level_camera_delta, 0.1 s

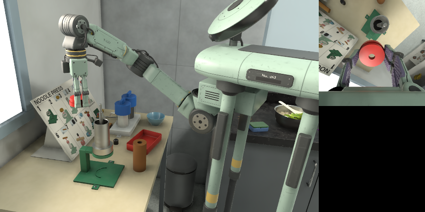R -267 322 834, -1 100 0, 48 1 -88, 64. Base. Camera 644, 2 37 93, 100 -4 0

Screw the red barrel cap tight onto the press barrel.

R547487503500471499491
